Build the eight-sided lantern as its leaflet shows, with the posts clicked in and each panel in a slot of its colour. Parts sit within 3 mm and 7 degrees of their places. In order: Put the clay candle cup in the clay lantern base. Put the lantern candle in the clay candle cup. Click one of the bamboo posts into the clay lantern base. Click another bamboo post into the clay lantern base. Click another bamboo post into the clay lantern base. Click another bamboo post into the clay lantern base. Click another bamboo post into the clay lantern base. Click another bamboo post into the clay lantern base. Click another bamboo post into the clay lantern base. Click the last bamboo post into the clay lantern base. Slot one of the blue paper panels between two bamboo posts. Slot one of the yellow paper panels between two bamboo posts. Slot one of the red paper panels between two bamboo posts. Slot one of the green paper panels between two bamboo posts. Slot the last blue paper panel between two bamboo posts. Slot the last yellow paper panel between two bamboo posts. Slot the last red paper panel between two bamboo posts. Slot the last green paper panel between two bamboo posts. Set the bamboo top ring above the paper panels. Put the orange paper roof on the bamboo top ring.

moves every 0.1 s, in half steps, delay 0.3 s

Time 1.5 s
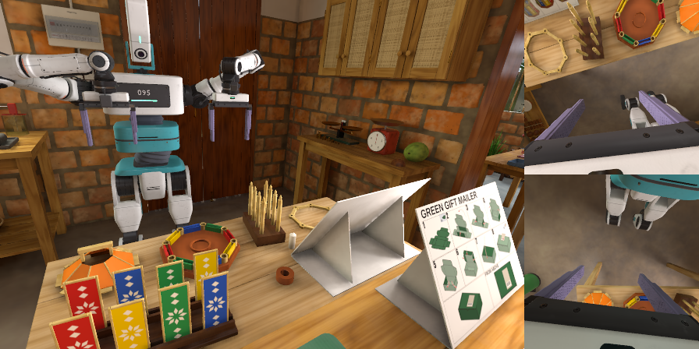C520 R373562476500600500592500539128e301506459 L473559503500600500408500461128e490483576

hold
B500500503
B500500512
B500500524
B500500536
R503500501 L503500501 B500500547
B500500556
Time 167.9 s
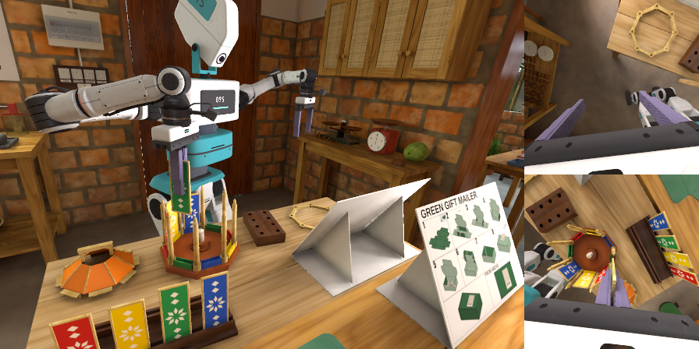C520 R453575402499600500474500404005e381526405 L553562568500600500447500415128e520501635

R499588498501498504500
R502582499502498506500e515508493
R500564500501500504500
R500542500
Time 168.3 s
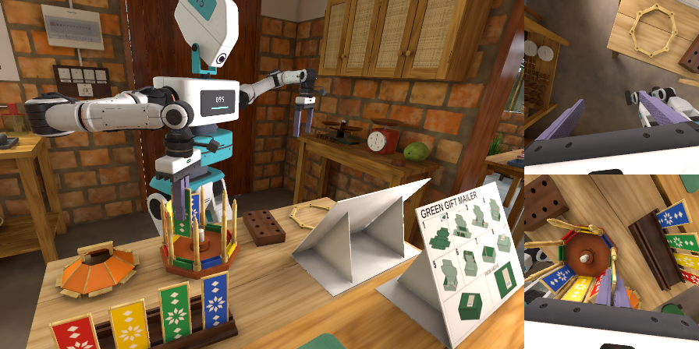C520 R453597402497600501474500403005e380529405 L553562568500600500447500415128e520501635

R500528500
R500516500
R500508500
R500506500
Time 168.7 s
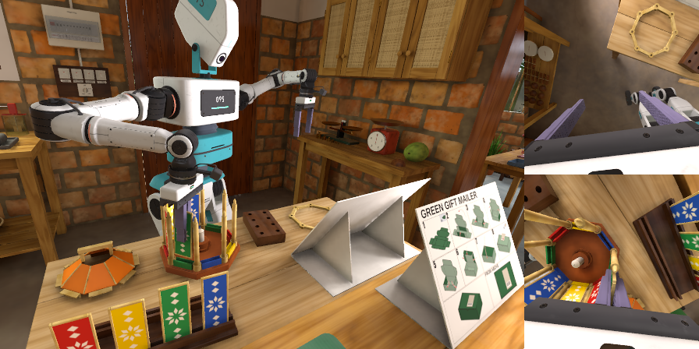C520 R453608402495600501474500403005e382531404 L553562568500600500447500415128e520500635

R500504500
R502502499
hold
R502500499
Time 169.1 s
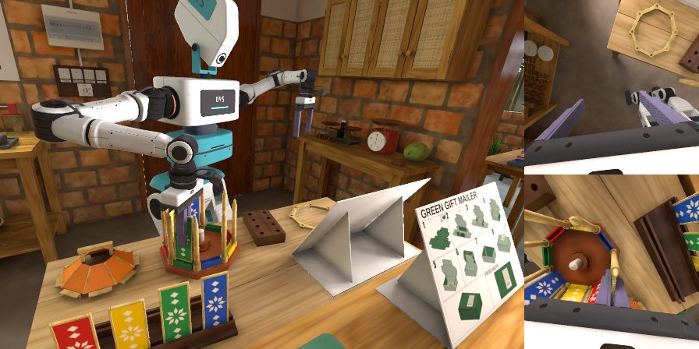C520 R453610402495600501474500403005e382531404 L553562568500600500447500415128e520500635

R504502499499500498500
R506502498
R504504499499500498500
R502506499
R500510500499500496500
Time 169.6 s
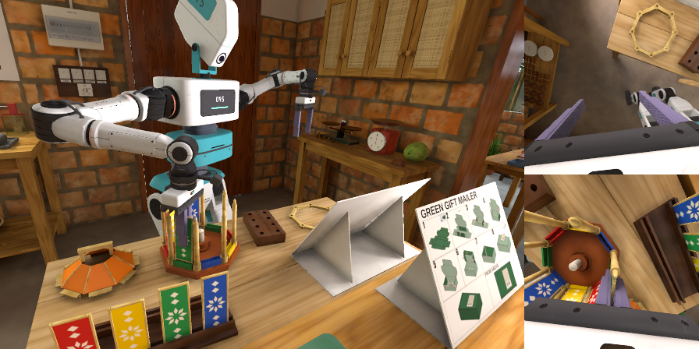C520 R454610402496600501474500403005e382531404 L553562568500600500447500415128e520500635

R499512503
R499514503499500496500
R498514501
R500510500499500498500
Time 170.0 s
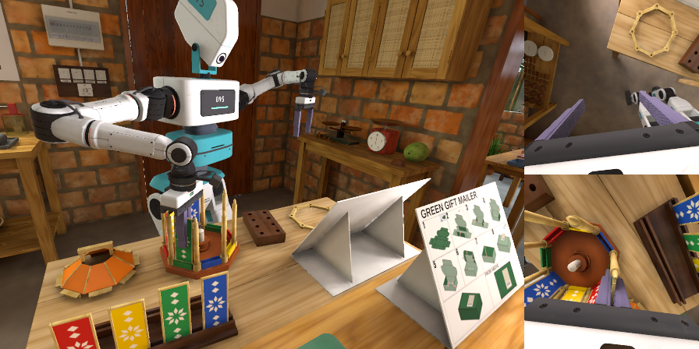C520 R454611402498600500474500403005e381531405 L553562568500600500447500415128e520500635

R500508500
hold
R500502500
hold
